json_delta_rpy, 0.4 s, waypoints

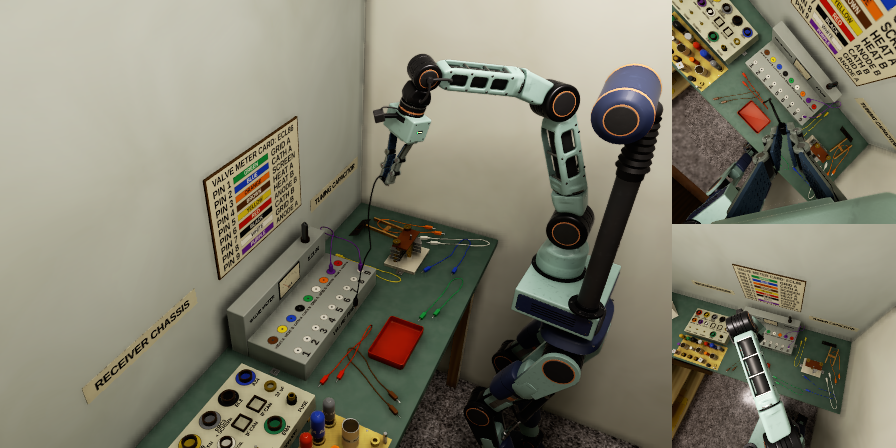R 443 294 519, 23 9 -97, 92 -35 18, 11. Base. Camera -159 1411 1226, 47 -68 -56, -83 -56 0

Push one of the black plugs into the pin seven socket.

{"arm": {"position": {"x": -14.0, "y": -33.4, "z": 6.3}, "rotation": {"roll": 0.2, "pitch": 0.1, "yaw": -0.1}, "grip": 0.00}}
